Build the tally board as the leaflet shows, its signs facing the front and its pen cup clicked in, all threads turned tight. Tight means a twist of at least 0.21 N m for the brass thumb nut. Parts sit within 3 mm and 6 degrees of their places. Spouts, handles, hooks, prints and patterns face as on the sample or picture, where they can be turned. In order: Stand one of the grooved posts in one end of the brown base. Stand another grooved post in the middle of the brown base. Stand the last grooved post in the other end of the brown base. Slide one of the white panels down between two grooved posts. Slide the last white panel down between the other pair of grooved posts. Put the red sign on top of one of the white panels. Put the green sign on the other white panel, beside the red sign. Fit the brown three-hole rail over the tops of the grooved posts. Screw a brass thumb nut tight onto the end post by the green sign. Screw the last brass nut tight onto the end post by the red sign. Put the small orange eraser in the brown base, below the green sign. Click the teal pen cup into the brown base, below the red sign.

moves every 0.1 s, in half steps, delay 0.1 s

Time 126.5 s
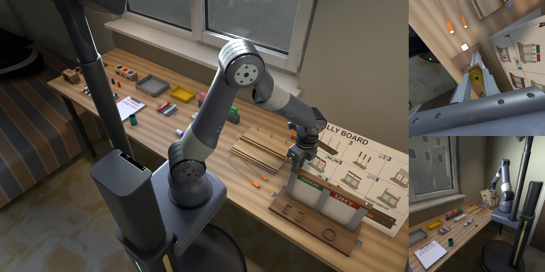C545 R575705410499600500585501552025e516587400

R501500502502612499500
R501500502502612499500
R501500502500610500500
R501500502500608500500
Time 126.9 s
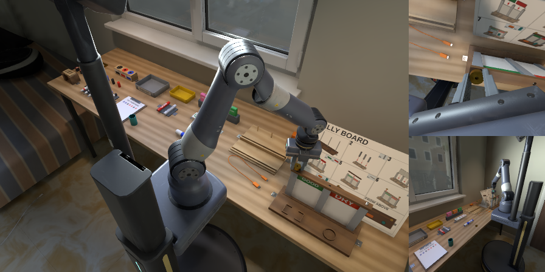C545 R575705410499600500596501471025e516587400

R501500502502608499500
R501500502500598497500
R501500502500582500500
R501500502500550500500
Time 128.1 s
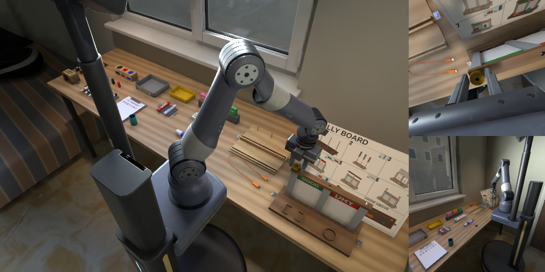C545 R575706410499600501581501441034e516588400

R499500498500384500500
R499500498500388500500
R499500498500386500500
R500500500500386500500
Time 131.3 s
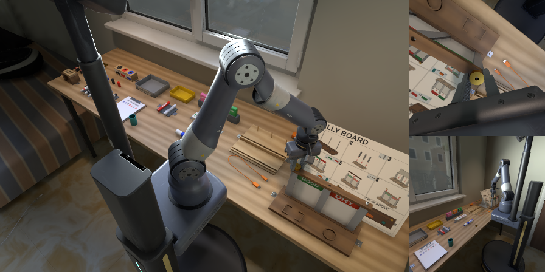C545 R575706410499600500400499494027e516588400

R498500501500614500500
R498500501500616500500
R498500501500614500500
R498500501500614500500
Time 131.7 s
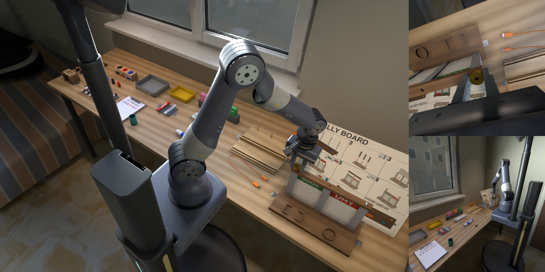C545 R575706410499600500431499572027e516588400

R498500501500612500500
R498500501500614500500
R498500501498614501500
R498500501498614501500
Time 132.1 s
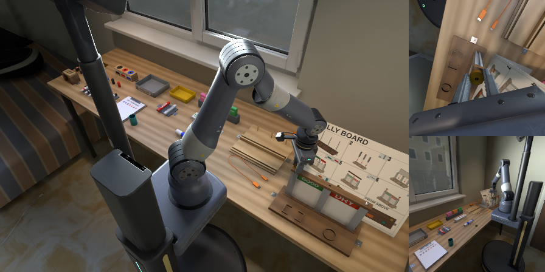C545 R575706410499600501510500600027e516588400

R498500501500614500500
R498500501500614500500
R498500501500614500500
R498500501500612500500
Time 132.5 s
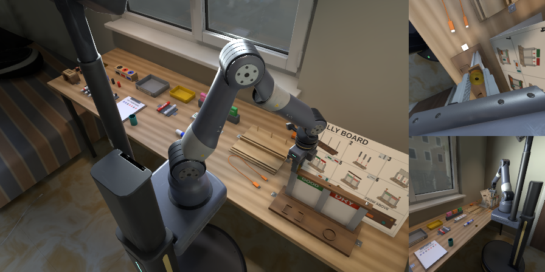C545 R575706410499600500582500558027e516588400

R498500501500614500500
R498500501500616500500
R498500501500614500500
R498500501500614500500
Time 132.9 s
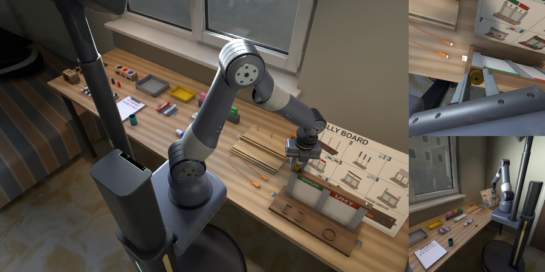C545 R575706410500600500599500485027e516587400

R498500501500614500500
R498500501500604500500
R498500501500584500500
R498500501500550500500
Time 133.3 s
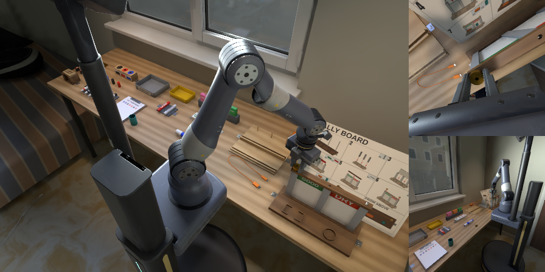C545 R575706410500600500550500413027e516587400

hold
hold
hold
R498500501500462500510
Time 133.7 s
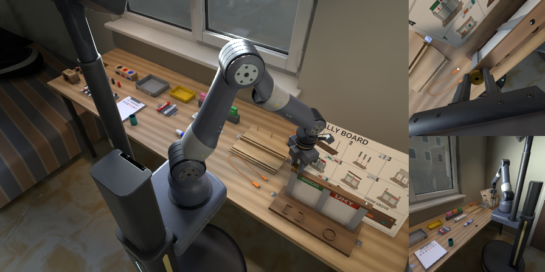C545 R575706410500600500536500407027e516587400

R498500501500424500507
R498500501500402500500
R500498500500390500500
R500498500500386500500
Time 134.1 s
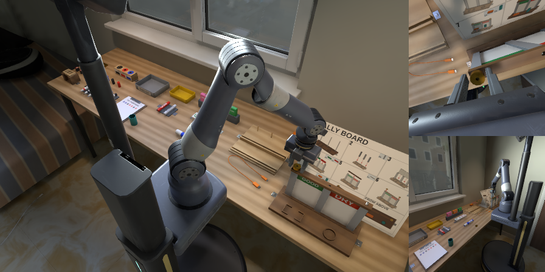C545 R575706410500600500582500442037e516587400

R499500498500386500500
R499500498500384500500
R499500498500384500500
R500498500500384500500
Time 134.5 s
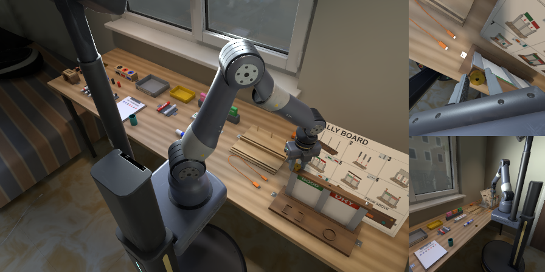C545 R575706410500600500597500525034e516587400

R500498500500386500500
R500500500500386500500
R499500498500384500500
R499500498500386500500
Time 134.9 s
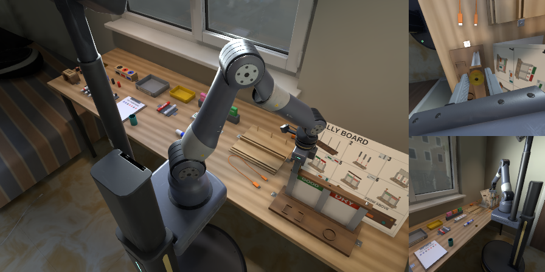C545 R575706410500600500553500585034e516588400

R498500501500386500500
R498500501500386500500
R500498500500384500500
R499498498500384500500
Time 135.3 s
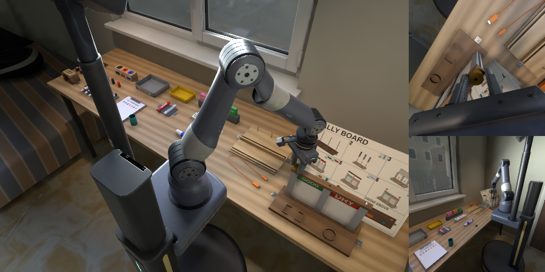C545 R575706410499600500459499591034e516588400

R499500498500384500500
R500500500500384500500
R500500500500384500500
R500500500502382499500
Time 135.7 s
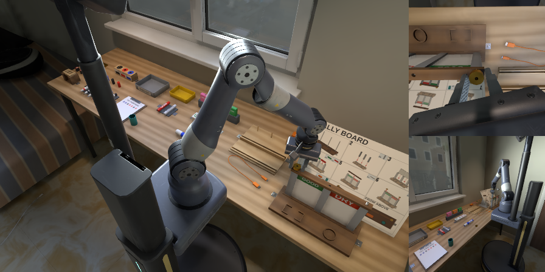C545 R575706410499600500404499527034e516588400

R499500498502386499500
R499498498500386500500
R500498500499386498500
R500500500499398498500
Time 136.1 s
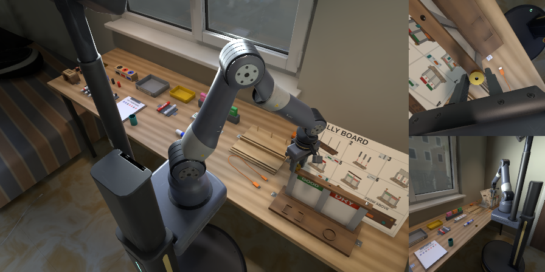C545 R575706410499600500417500444034e516588400

R497500500500414500500
R497498500500448500500
R500498500
R500500500500498500500
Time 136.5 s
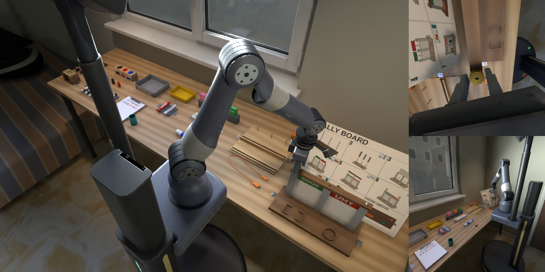C545 R575706410500600500455500411034e516587400

R500500500
R500500500500506500488
R500498500500536500500
R499500498500570500500
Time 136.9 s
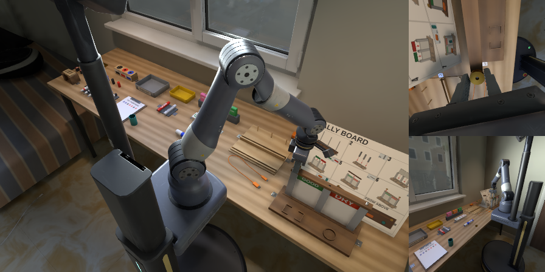C545 R575706410500600500454500411030e516588400

R500498500500596500500
R500498500500608500500
R500500500502614499493
R498500501500616500504
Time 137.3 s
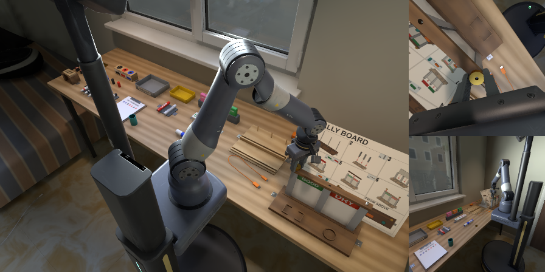C545 R575706410500600500405500469027e516588400

R498500501500614500500
R498500501500616500500
R498500501500614500500
R498500501500616500500
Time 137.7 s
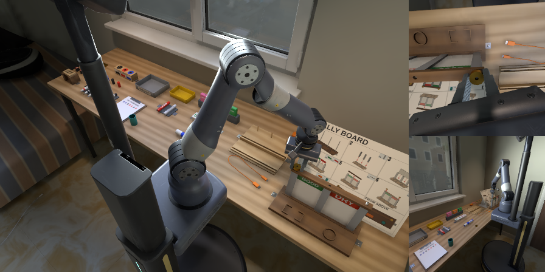C545 R575706410500600500414500552027e516588400

R498500501500618500500
R498500501500616500500
R498500501500616500500
R498500501500616500500
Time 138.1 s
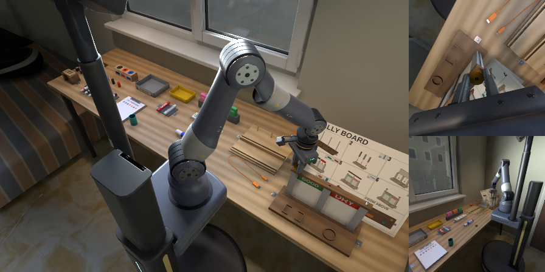C545 R575706410499600500485500599027e516588400

R498500501500616500500
R498500501500616500500
R498500501500614500500
R497500502500616500500
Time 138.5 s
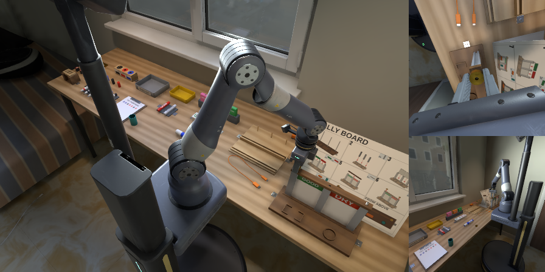C545 R575706410500600500565500576027e516588400

R497500502500618500500
R497500502500616500500
R498500501500616500500
R500500503500618500500
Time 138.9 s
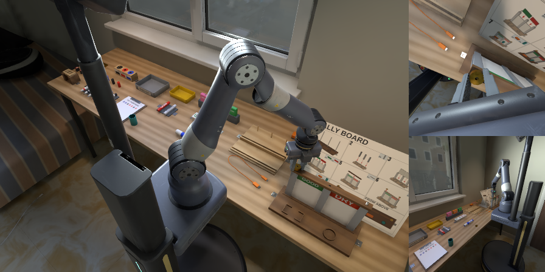C545 R575706410500600500600500498027e516588400

R500500503500616500500
R500500503500614500500
R500500503500600500500
R500500503502584499500
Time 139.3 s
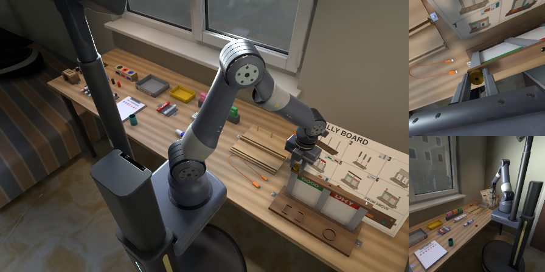C545 R575706410499600500564500423027e516588400

R500500503502550499500
R500500503500518500500
hold
hold
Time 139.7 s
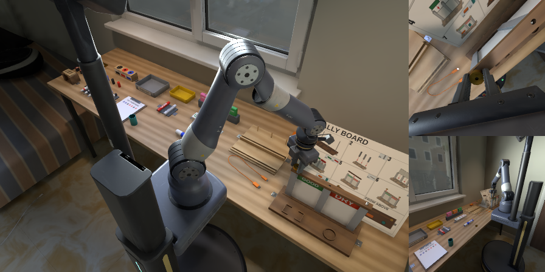C545 R575706410500600500537500407027e516588400

R500500500500500500500
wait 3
R498500501500462500510
R500500503500424500507
R500498500500402500500
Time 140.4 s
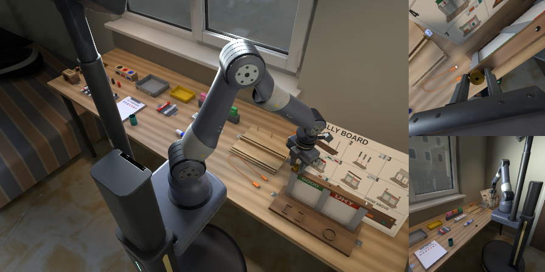C545 R575706410499600500546500411033e516588400

R500498500500392500500
R499498498500386500500
R499500498500386500500
R500500500500384500500
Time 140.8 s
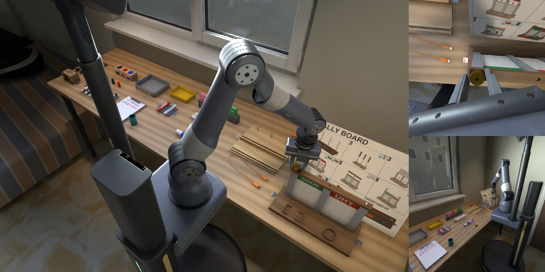C545 R575706410500600500598500482034e516588400

R500500500501386502500
R498498501501384502500
R499498498500384500500
R499500498500384500500
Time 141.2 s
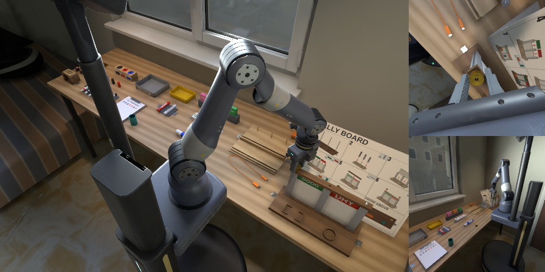C545 R575706410499600500578501563034e516588400

R500500500500384500500
R500500500500386500500
R499498498500384500500
R497500500500382500500
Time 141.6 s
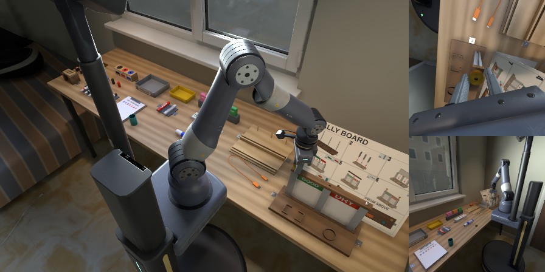C545 R575706410500600500513500599034e516588400

R498500501500382500500
R500498500500384500500
R500498500500386500500
R499500498500386500500
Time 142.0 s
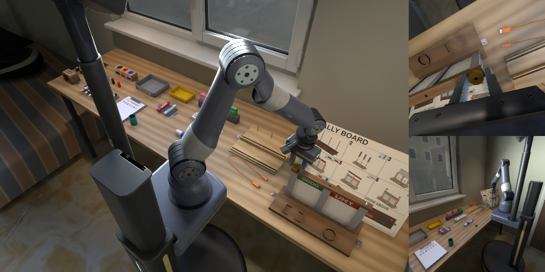C545 R575706410500600500425500566034e516588400

R499500498500384500500
R500500500500384500500
R500498500500384500500
R500498500500386500500
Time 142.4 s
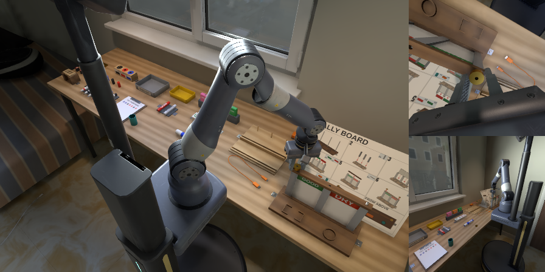C545 R575706410500600500400500495034e516588400

R499500498500386500500
R499500498500384500500
R500500500500388500500
R500498500500396500500
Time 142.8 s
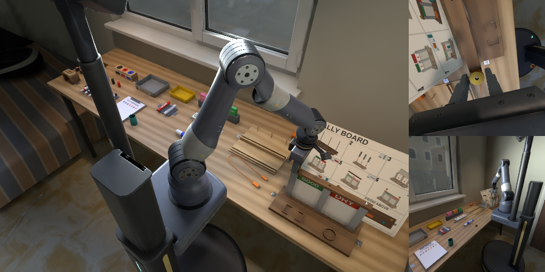C545 R575706410500600500447500415034e516588400

R498500501500412500500
R499500498500448500500
R499500498
hold
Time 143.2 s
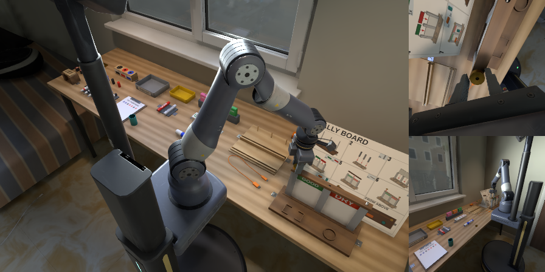C545 R575706410499600500496500400034e516588400

hold
R500498500500536500488
R500498500500574500500
R500500500500596500500
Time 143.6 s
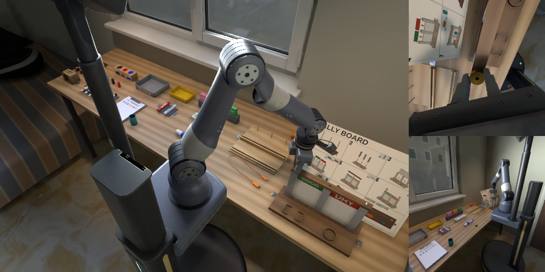C545 R575706410499600500479500402027e516588400

R498500501500610500500
R498500501500616500500
R498500501500616500494
R498500501500616500500
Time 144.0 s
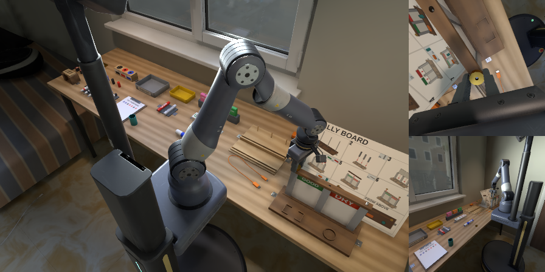C545 R575706410499600500414499449027e516588400

R498500501500616500500
R498500501500616500500
R498500501500616500500
R498500501500616500500
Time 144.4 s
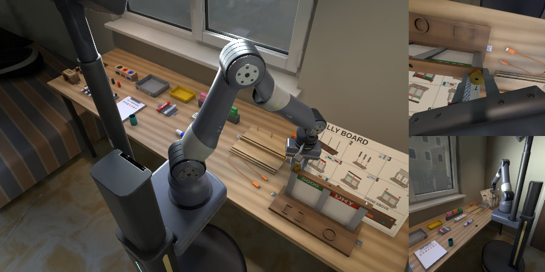C545 R575706410499600500403499522027e516588400

R498500501500616500500
R498500501500616500500
R498500501500614500500
R498500501500614500500
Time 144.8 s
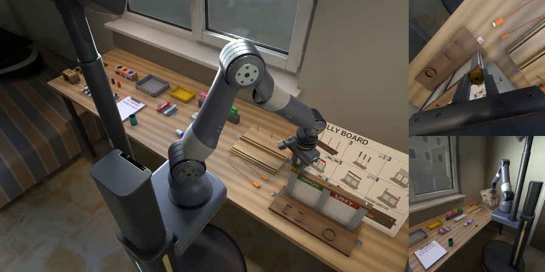C545 R575706410500600500465499594027e516588400

R498500501500614500500
R498500501500614500500
R498500501500614500500
R498500501500616500500
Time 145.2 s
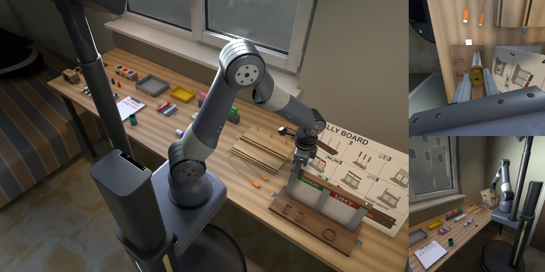C545 R575706410500600500549500587027e516588400

R498500501500614500500
R498500501501616502500
R498500501501618502500
R498500501500614500500
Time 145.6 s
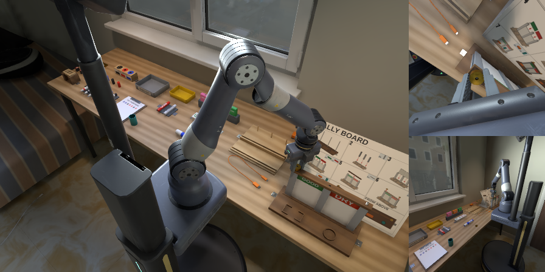C545 R575706410500600500598500518027e516588400

R498500501500614500500
R498500501500614500500
R498500501500614500500
R498500501500604500500
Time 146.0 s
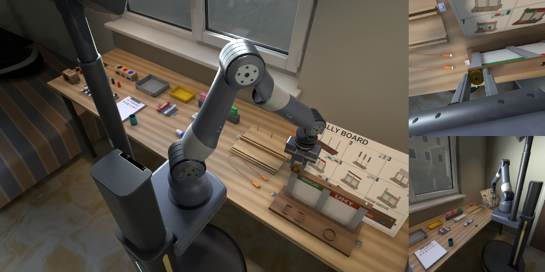C545 R575706410500600500578500438027e516588400

R498500501500588500500
R498500501500552500500
hold
hold
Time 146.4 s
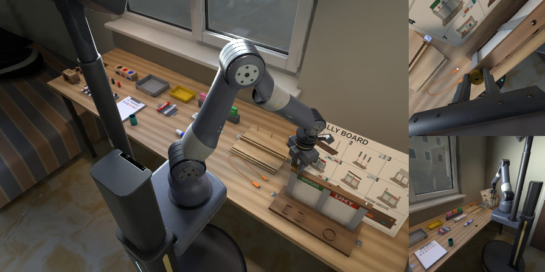C545 R575706410500600500537500407027e516588400

hold
R498500501500464500510
R498500501500426500507
R498500501500404500500
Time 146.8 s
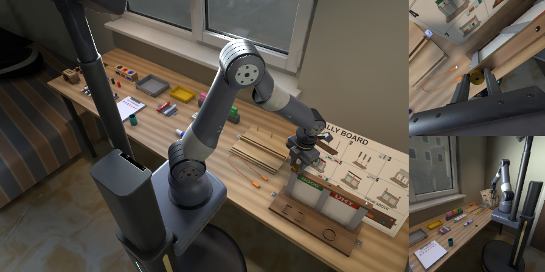C545 R575706410500600500553500415034e516588400

R500500500500392500500
R500498500500388500500
R500498500500388500500
R499500498500388500500
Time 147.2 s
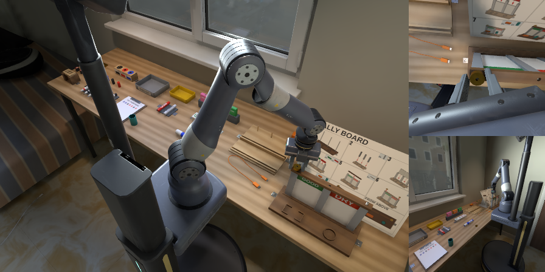C545 R575706410500600500598500480034e516588400

R499500498500386500500
R499500498500386500500
R500498500500388500500
R500498500500386500500
